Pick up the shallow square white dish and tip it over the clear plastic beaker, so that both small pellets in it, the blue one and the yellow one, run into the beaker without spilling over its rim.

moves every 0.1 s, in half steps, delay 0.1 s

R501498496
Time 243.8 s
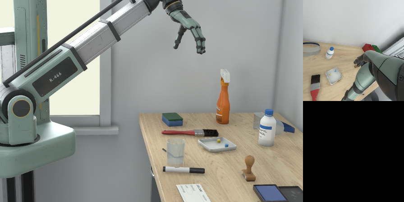C515 R535573709500600500578500437096t515488623i521606624m504606625r487607622e493536713

Rt500499499i500502499
Rt500492497i500509496m500505498r500503499
Rt498485492i500517490m500513493r500510495
Rt500480487i500522484m500520486r500516490
Rt500484487i500517487m500514488r500516488
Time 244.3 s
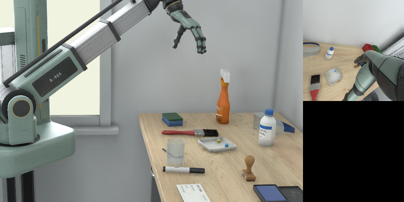C515 R536573709500600500578500437096t514477618i521616620m504615621r487613619e493536713

Rt499490491i500510490m500510491
Rt500496495m500506495r500507493
Rr500506495
Rt501500499i500498501m500501500r500502499
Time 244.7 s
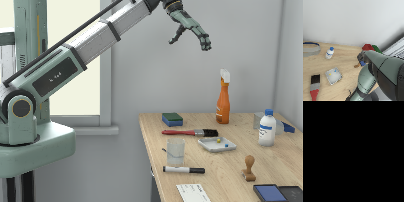C515 R536573709500600500578500437096t514464607i521630608m504629609r487627607e493536713

R508512491500492500500t501504504i500493505m500496504r500496504
R523534484500480500500t500507507i500493505m500492507
R540560473500466500500t500510508i500495504m500495504r500494504
R553580465500458500500t500503503i500496504m500494504r500495504
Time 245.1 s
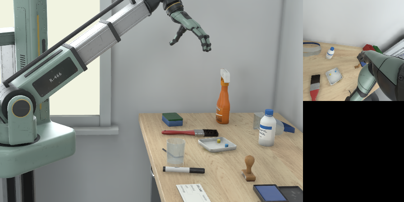C515 R537575708500600500580500440096t515467610i521624611m504626613r487626609e493538712

R558594460502452500500t500501501i500496504m500496503r500496503
R561602459502450498500t500500499
R559606458502450498500t500502501
R559610458500450498500i500499500
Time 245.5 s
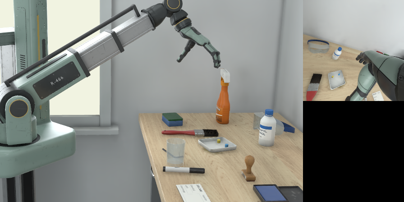C515 R547591703499600500594501465096t515472613i521620616m504620617r487621613e500554699

R556612460500450498500
R556616464500450498500t500501501
R551616467502450498500t500499499i500498501m500499500
R547616468502450498500t500501500i501500500m501500500
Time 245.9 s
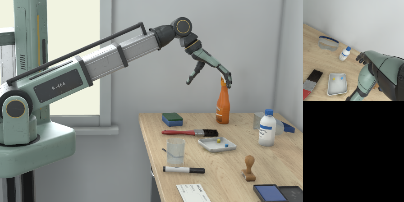C515 R556610697500600500600500492096t515474615i521619616m504619617r487620613e507569688

R538614471500450498500i500501500m501500500
R533612476500450498500i500501500m500501500
R524604482500452498500m499500500
R517594487502454498500
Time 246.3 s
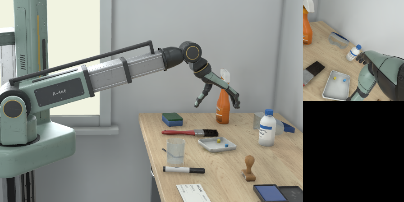C515 R562628693500600499598500520096t515475615i521619616m504620617r487620613e513585678

R508570491502466498500t500499500
R503540494
R501516496500492500500
hold
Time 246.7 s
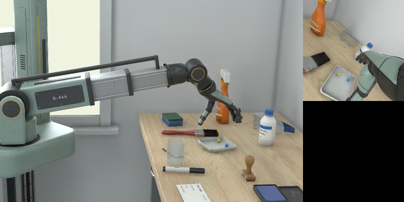C515 R564639692500600500593499537096t515475615i521619617m504619617r487620613e515592674

hold
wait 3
R498496498
R499496496
hold
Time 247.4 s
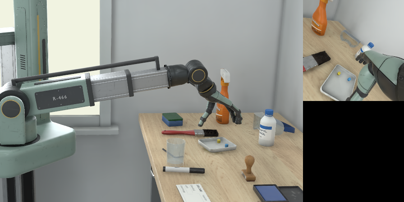C515 R564640692500600500593500538096t515475615i521619617m504619617r487620613e515593674

R499496496
hold
hold
hold
R500524498
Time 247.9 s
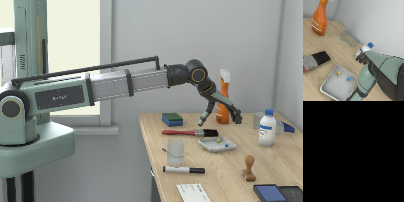C515 R564639692500600500593500538096t515475615i521619617m504619617r487620613e515592674

R502550500
R502568500
R500570500502500498500
R498562498
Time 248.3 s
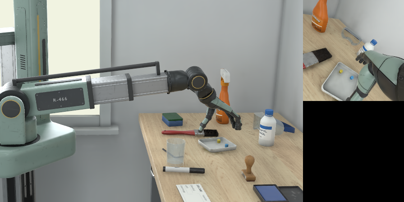C515 R564648692500600500593500538096t515475615i521619617m504619617r487620613e515600674

R498556498
R498550498500500500500
R500546498
R500532498
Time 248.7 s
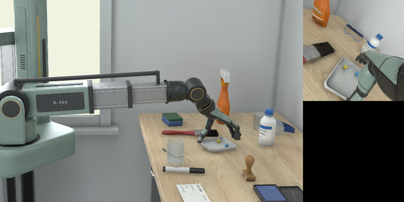C515 R564657692501600501593499538096t515475615i521619617m504619617r487620613e515608674

hold
hold
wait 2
R498498498t500503502i500495503m500497502r500497502
Rt500507504i500491505m500493505r500493505
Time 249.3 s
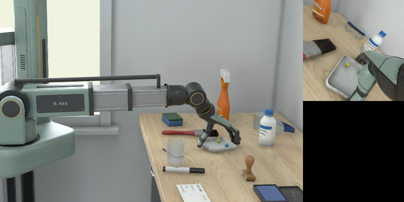C515 R564659692501600500593499538096t515475615i521619617m504619617r487620613e515610674

Rt500510506i500489507m500490506r500491506
Rt500510506i500489506m500489506r500489506
Ri500489504m500489503r500489504
Rt500502501i500498501m500499500
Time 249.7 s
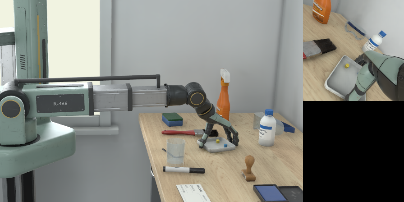C515 R564659692501600500593499537096t515483621i521609623m504608624r487609620e515609674

Rt500513504i500495502
Rt500524506i500492503m501500500r500497501
Rt500529506i499486504m500495501r500496501
Ri499485504
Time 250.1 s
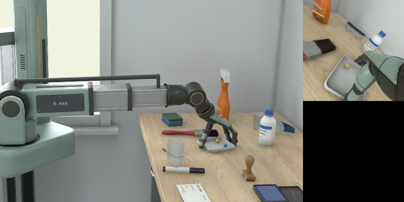C515 R564659692501600501593499538096t515484622i521609623m504607624r487606621e515609674

Rr500494502
hold
R500498498
R500496498t500525505r501495501
R500492498
R500486498
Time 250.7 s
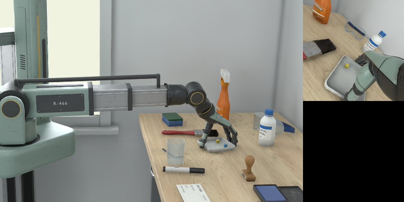C515 R564659692500600500593500538096t515485622i521608623m504607624r487606621e515609674

R497468493
R492442486
R483416472496496501500
R470398454487494506500
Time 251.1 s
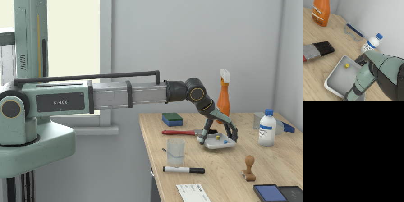C515 R563652690500600500593500538096t515485622i521608623m504607624r487606621e514603673

R455394437476492510500
R444398422469490512500
R436410410465490514500
R429422401463490513500
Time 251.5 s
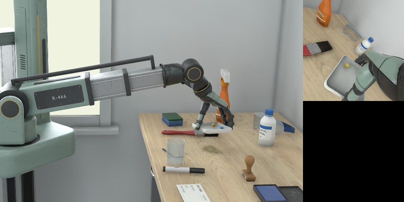C515 R556636679496599486590510542096t515485622i521608623m504607624r487606621e510587668

R424434396463492513500
R419444393465492514500t499525505i500486504
R415454390465492512500
R413464388467492512500
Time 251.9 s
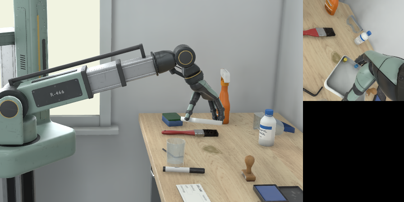C515 R545627664491595469588522543096t515485622i521608623m504607624r487606621e504580664

R411470388465492512500
R411476388465492512500
R415482392463492511500
R421488402464492509500
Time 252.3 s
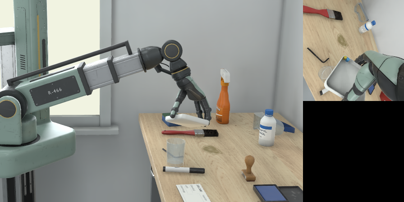C515 R529621643488585449584536541096t515485622i521608623m504607624r487606621e491575655

R437492423470494509500t498524504i500485504r500494502
R460496452
hold
hold
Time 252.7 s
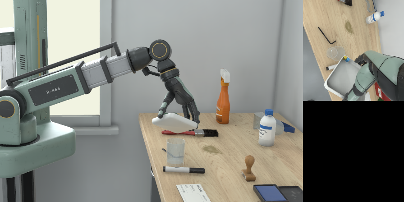C515 R521620633486578438581544538096t514485622i521608623m504607624r487606622e484576652

R499498496498500502500
R500498498
hold
R500498500498500500500
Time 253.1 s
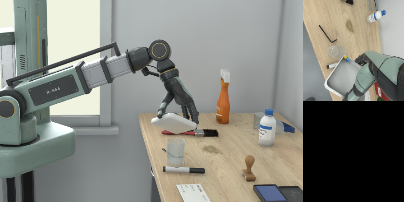C515 R521620633486577438581545537096t514486622i521608623m504607624r487606621e484576652

R501496504487498502500
R504492511477496504500
R507490518464494507500t500523505m500494501r500495501
R508492522458494508500
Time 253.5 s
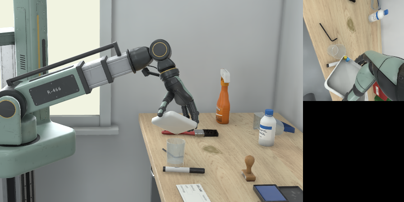C515 R521619634486570430580550534096t514485622i521608623m504607624r487606621e485577657

R508494524453492509500
R507498526451492509500
R505500527452492507500
R505504527452492507500
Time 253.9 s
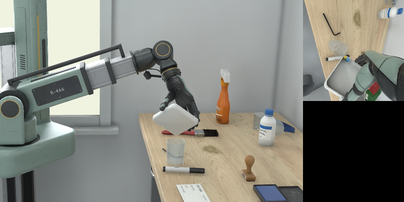C515 R523618638486548414576561522096t515485622i521607623m504606624r487606621e487582670

R505508527452492507500
R507510528452494507500
R507512530452494507500
R504514531452494507500
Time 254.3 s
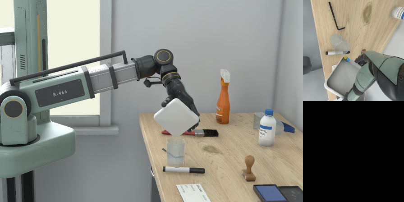C515 R524619642488523403573568507096t515485622i521607623m504607624r487606621e488591682

R502514531452494507500
R503514529452494507500
R503514529452494507500
R503514529452494505500
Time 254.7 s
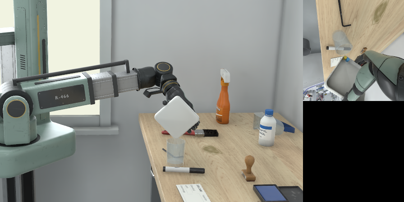C515 R524620647491496401570570491096t515485622i521607623m504607624r487606621e488603691

R503514529452494505500
R501514527452494505500
R501514527452494505500
R499514524452494505500
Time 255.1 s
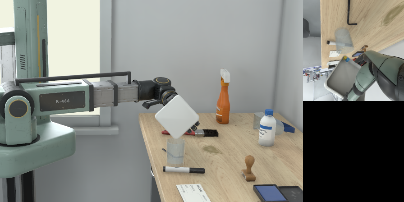C515 R525621652494472404569568476096t515485622i521607623m504607624r487606621e488612697

R500514522455494504500
R499514518461494503500
R500510510473496503500
R499506504485498501500
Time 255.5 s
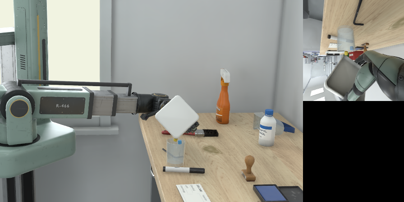C515 R525623656498448415569561461096t515485622i521607623m504607624r487606621e487627701

hold
hold
hold
hold
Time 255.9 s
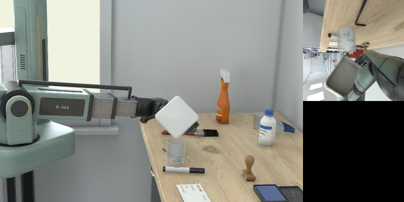C515 R525623657498446416569560460096t515485622i521607623m504607624r487606621e487628701

hold
R501498496
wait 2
R500494490515502499500
R499488482527504499500
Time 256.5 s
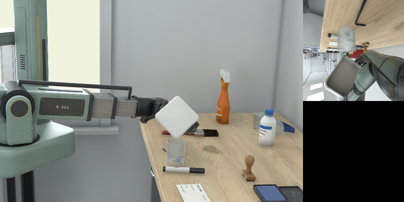C515 R525623657498446416569560460096t515485622i521607623m504607624r487606621e487628701

R499482475541506498500
R499480471547506497500t501523505i499486504m500495501r501495501
R499474471550506495500
R501468472550506495500
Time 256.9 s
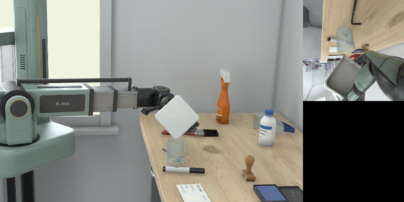C515 R525621652495469405569568474096t516485622i521608623m504606624r487606621e488615698

R503458474550508493500
R506454477550510493500
R513456486548510493500t498523505
R518462493548510493500
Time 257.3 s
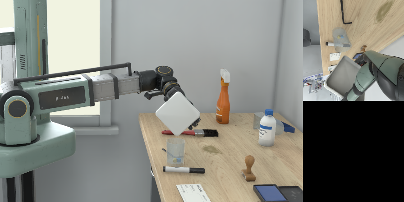C515 R525616649489496401570570490096t516485622i521608623m504606624r488606621e491599693

R526470505549510491500
R532478512549512491500
R538486524549512491500
R543492531549512489500
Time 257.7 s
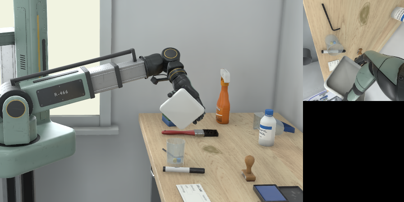C515 R529613650485520403573569503096t515484622i521608623m504606625r488606621e495589690

R547500540549510489500
R552506547549510487500
R557512554549510487500
R558518558547510487500
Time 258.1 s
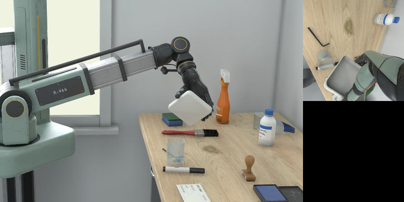C515 R538615659481549415578560517096t515484622i521608623m504606625r488606621e505578688

R559524562547510487500
R559530564548510485500
R561536566550510485500
R559542564550508483500
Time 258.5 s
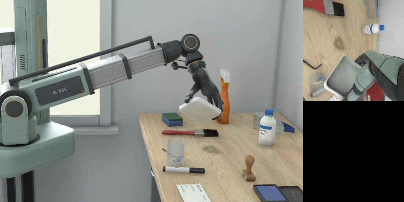C515 R546620669481568429583550526096t515484622i521608623m504606625r488606621e511576688

R557548564550506483500
R554554559548506483500
R549560554548504483500
R544564549548504481500
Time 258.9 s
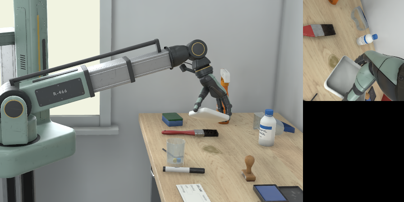C515 R557629681486588454588532535096t515484622i521607623m504606625r488606621e517581686

R537570542548504481500
R530572534549506479500
R523576527548506481500
R517578517546504480500
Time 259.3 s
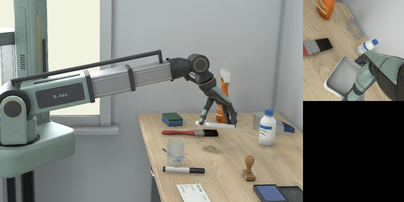C515 R563641689495598479591513538096t515484622i521607623m504606625r488606621e517592681

R508578512538504483500
R503576505527504487500
R500570502516504493500t498523505i501486504r500495501
R500560500
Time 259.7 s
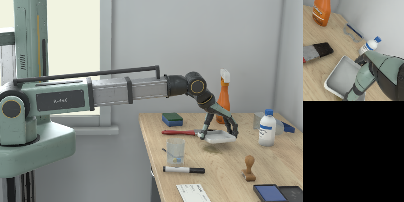C515 R564652692501600495593500538096t515484622i521607623m504606625r488606621e515602676

R498538500
R498520498
hold
hold
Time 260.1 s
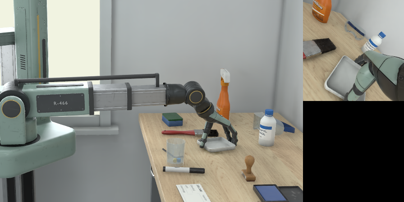C515 R564659692502600497593499537096t514484622i522607623m504606625r487606621e514609675

Rt500522505
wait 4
R500498500
Rt501522505i499486504
hold
hold
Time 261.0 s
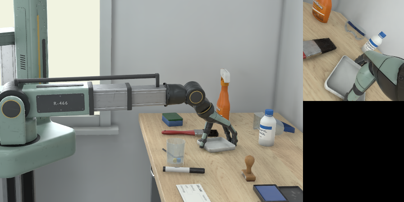C515 R564659692502600497593499537096t514484622i521608623m504606625r487606621e514609675

Rt501517504i500490503m500497500r500496501
Rt500506502i500496501m500499500r500499500
Rt499500500i500501500m500501500r500501500
Rt499500500m500501500
Rt500500499i500501499m500501499r500501500
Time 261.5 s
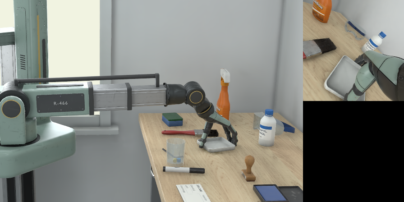C515 R564659692502600497593499537096t514482621i521609623m504607624r487607621e514609675

R498498498t500500499i500501499m500501499r500501500
Rt500497498i500503498m500503498r500503499
Rt500494496i500507496m500507496r500508495
Rt500493496i500509494m500510494r500511493
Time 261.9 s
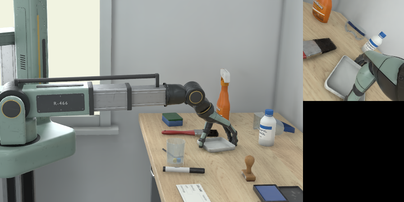C515 R564659692502600497593499537096t514481619i521611621m504609623r487609621e514609676

Rt500495496
Rm500505497r500505497
Rm500502499
R500496498
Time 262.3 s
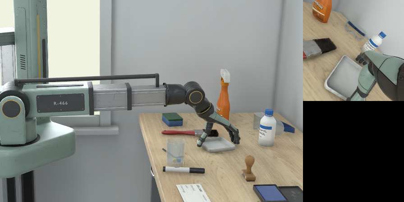C515 R564659692502600497593499537096t515475615i521619616m504619617r487619614e514609676

R498478498
R498454498
R498424498
R500402498
R500388498
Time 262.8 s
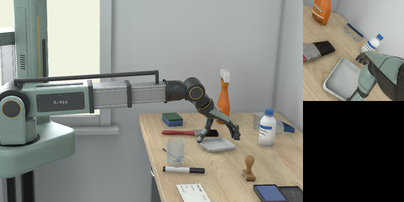C515 R564652692502600497593499537096t515475615i521619616m504619617r487619614e514601676

R501386496
R499396496
R499412496
R498442498
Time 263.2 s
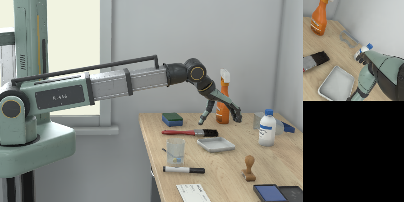C515 R564634692502600497593499537096t515475615i521619616m504619617r487619614e514587675

hold
R500488498
hold
hold
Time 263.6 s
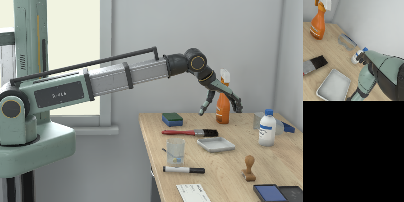C515 R564629692502600497593499537096t515475615i521619616m504619617r487619614e515584676

hold
hold
hold
hold
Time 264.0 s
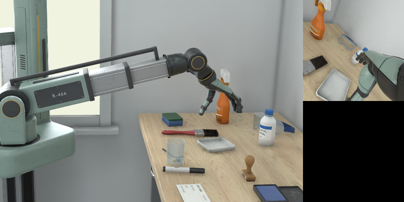C515 R564629692502600497593499537096t515475615i521619616m504619617r487619614e515584675

hold
hold
hold
